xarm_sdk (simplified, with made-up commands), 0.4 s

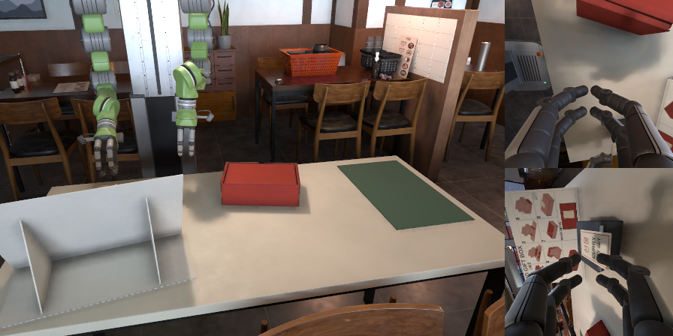R 559 -113 125, 84 8 -54, -54 -7 -84, 22, tips 19 -19 147, 18 19 146, -18 18 146, -18 -19 146. L 474 133 133, 13 -10 -99, 99 1 13, 3, tips 19 10 147, 18 -9 146, -18 -10 146, -18 10 146. Base. Camera 1632 212 622, -89 12 -44, 13 99 -1
right.set_servo_cartesian([558.8, -113.0, 124.9, -122.8, -0.7, -83.8])
right.set_gripper_position(147)
right.move_thumb(18.6, -18.6, 146.7)
right.move_index(18.4, 19.2, 146.4)
right.move_middle(-18.4, 18.5, 146.3)
right.move_ring(-18.4, -18.8, 146.4)
left.set_servo_cartesian([474.3, 133.0, 132.9, 172.6, 5.9, 89.9])
left.set_gripper_position(17)
left.move_thumb(18.7, 9.7, 146.6)
left.move_index(18.4, -8.9, 146.4)
left.move_middle(-18.4, -10.0, 146.3)
left.move_ring(-18.4, 9.6, 146.4)
base.move(0.0, 0.0, 0.0)

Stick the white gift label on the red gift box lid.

right.set_servo_cartesian([549.8, -129.0, 76.5, -110.0, -0.4, -84.4])
right.set_gripper_position(148)
right.move_thumb(18.6, -18.8, 146.7)
right.move_index(18.4, 18.6, 147.0)
right.move_middle(-18.4, 18.8, 146.4)
right.move_ring(-18.4, -18.9, 146.3)
left.set_servo_cartesian([473.4, 131.2, 133.6, 172.7, 5.8, 89.9])
left.set_gripper_position(18)
left.move_thumb(18.7, 9.2, 146.7)
left.move_index(18.4, -9.2, 146.5)
left.move_middle(-18.4, -9.9, 146.3)
left.move_ring(-18.4, 9.5, 146.4)
base.move(-0.1, -0.5, 0.0)
